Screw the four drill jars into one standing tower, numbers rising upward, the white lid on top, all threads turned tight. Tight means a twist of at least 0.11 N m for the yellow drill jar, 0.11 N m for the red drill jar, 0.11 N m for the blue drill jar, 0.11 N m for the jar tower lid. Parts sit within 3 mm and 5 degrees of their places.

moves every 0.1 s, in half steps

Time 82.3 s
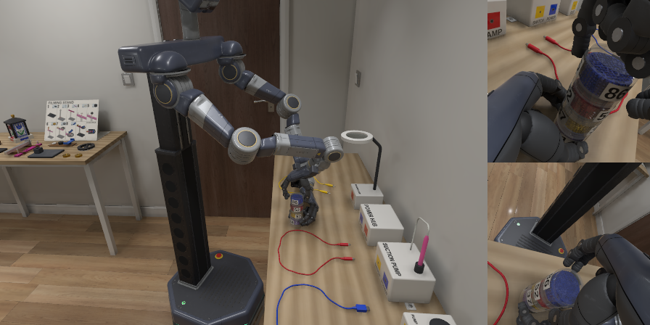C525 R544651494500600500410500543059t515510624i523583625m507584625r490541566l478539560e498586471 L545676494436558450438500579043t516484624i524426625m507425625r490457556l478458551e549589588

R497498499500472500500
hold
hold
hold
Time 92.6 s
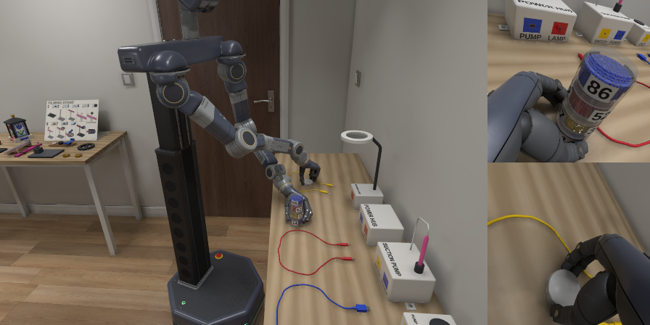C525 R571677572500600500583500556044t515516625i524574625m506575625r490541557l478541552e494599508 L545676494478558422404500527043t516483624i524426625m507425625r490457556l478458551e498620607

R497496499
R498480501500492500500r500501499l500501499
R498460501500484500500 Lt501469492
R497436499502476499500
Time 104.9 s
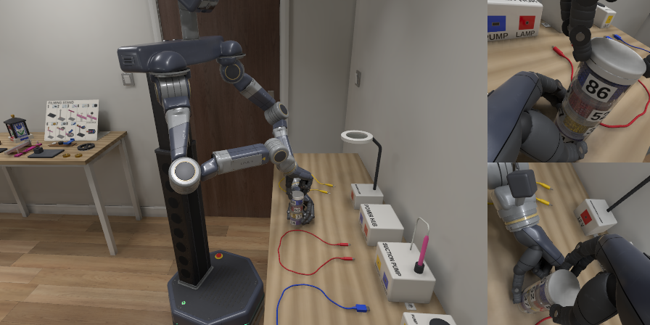C525 R545647494499600500589500546043t515515624i524574625m506574625r490542557l478542551e452601450 L545676494455558432417500555043t515483624i524426625m507425625r490457556l478458551e536603606

R501500497497598499500 L495502504500484500500
R501500497498602501500 L495502504500484500500
R499500498498606501500 L495504504500484500500
R497500497498606501500e545526564 L495502504502484499500
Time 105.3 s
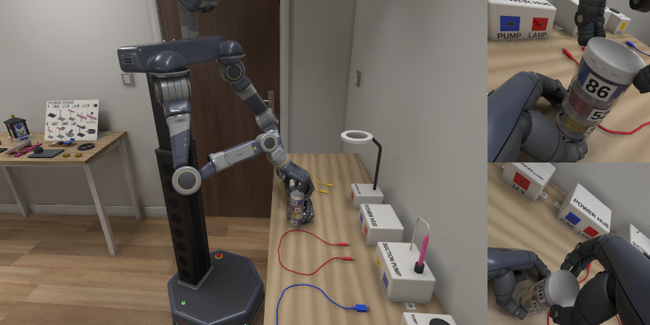C525 R545647494500600501598500482044t515515624i524573625m507574625r489543556l478542551e450614468 L545676494462558428411500546043t516483624i524426625m507425625r490457556l478458551e524610610

R497502497498606501500 L495502504501484497500
R499502496498606501500 L494502502499482498500
R497500499498600501500e593480526 L496502501500484500500
R497500499498588501500 L497502503500486500500
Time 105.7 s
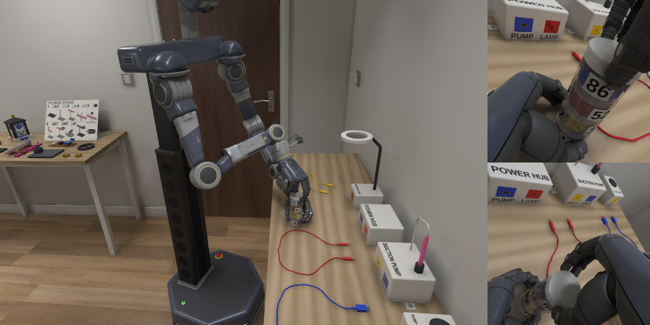C525 R545647493501600501549500413043t512515624i524573625m507574625r489543556l478542551e466613476 L545676494472558424406500534043t515483624i524426625m507425625r490457556l478458551e508617609

R497500499499572503500 L499502503500488500500
R496498501499556503500t508521497i499493499 L499502503502490499500
R498498501499536503500t512521497m499490498 L499502503502492499500
hold
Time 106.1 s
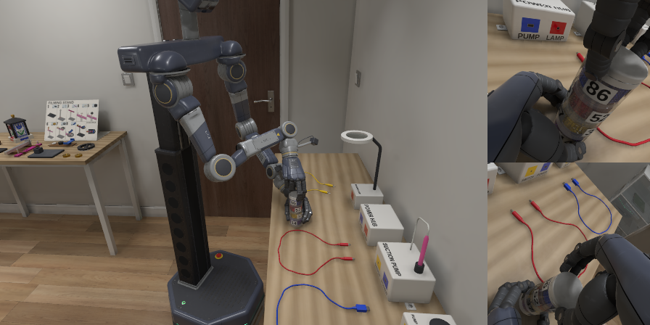C525 R545647493501600500509500400043t509515624i525571625m508575626r489543556l478542551e476610481 L544675494477558422404500528043t513483624i525426626m507424626r490457556l478458551e499620607

Rt512521497m498488497 Lt505469493i497518495
L501504504
Rt510520497
Rt503509499i499498499m500494499
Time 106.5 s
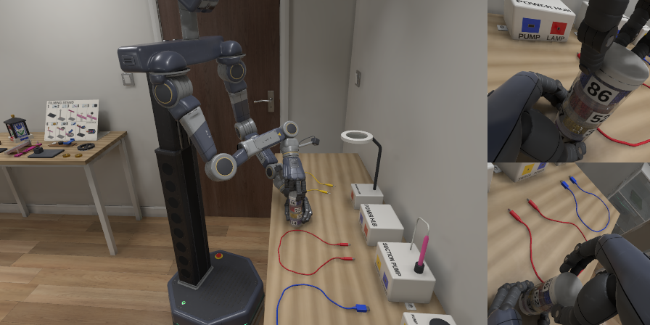C525 R545647493500600500509500400041t514516624i524570625m507576626r489543556l478542551e476610481 L544675494477558422404500528043t514483624i524426625m507425626r490457556l478458551e499620607

Rt497499500i500501500m501500500
Rt497498500i500502500m500502500 Lt506468492
Rt498497500i500503500m500503500
R496500499500502500500t499497500i500504500m500504500
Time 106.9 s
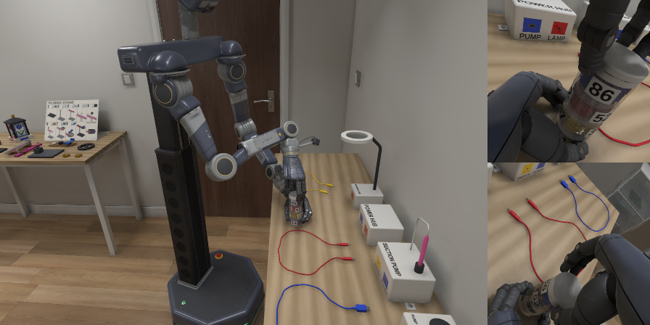C525 R545647493500600500508500400047t513513624i524573625m507578626r489543556l478542551e477610481 L545676494477559422404500528043t516485625i524427625m507426625r490457556l478458551e498620607

Rt500494499i500511500m500507499r500499502l500499502
R498498501t501494499m499505499r501497503l501497503
Rt502498500r500498506l501498505 Lt502466491m500513496
Rt502502501i499502500
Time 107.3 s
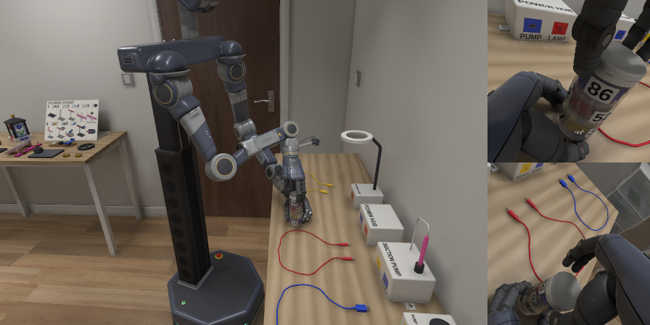C525 R545647493500600500507500400061t513507624i524583625m507584625r490540560l479539555e477610482 L545676494478559422404500527043t517485625i524427625m507426625r490457556l478458551e498620607

Rr500500503
Rr500500502l500500502
Rr500500502
Rr500500502l500500502
Rr500500502
Rl501500501
